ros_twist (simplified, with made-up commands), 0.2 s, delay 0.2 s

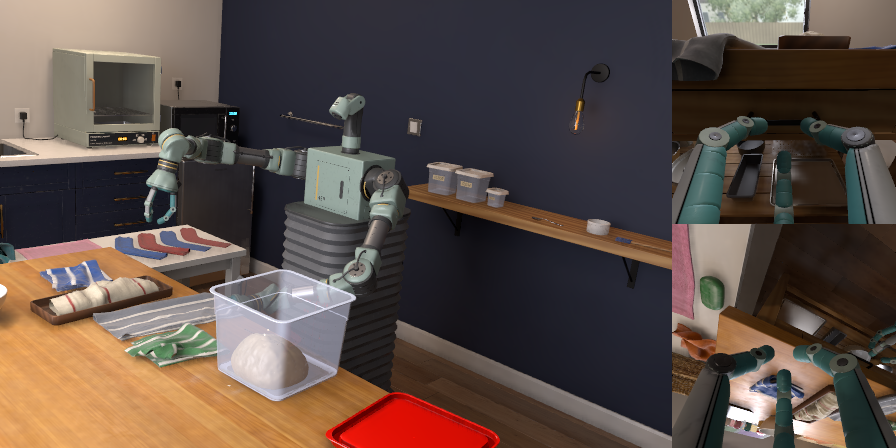R 690 -184 1017, 30 3 -95, 4 100 4, 26, tips 0 -21 147, 18 10 147, -18 11 147. L 716 149 807, 100 0 -3, 2 -87 50, 44, tips 0 30 147, 26 -15 147, -26 -15 147. Base. Camera 1769 1615 1579, -70 -67 -25, -70 71 9

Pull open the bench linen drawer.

right_twist: {linear: {x: 0.000, y: 0.000, z: 0.000}, angular: {x: 0.00, y: 0.00, z: 0.00}}
right_gripper: {position: 0.026}
right_thumb: {thumb_x: 0.000, thumb_y: 0.000, thumb_z: 0.000}
right_index: {index_x: 0.000, index_y: 0.000, index_z: 0.000}
right_middle: {middle_x: 0.000, middle_y: 0.000, middle_z: 0.000}
left_twist: {linear: {x: 0.063, y: -0.001, z: -0.003}, angular: {x: 0.00, y: 0.00, z: 0.00}}
left_gripper: {position: 0.050}
left_thumb: {thumb_x: 0.000, thumb_y: 0.000, thumb_z: 0.000}
left_index: {index_x: 0.000, index_y: 0.000, index_z: 0.000}
left_middle: {middle_x: 0.000, middle_y: 0.000, middle_z: 0.000}
cmd_vel: {linear: {x: 0.000, y: 0.000}, angular: {z: 0.00}}
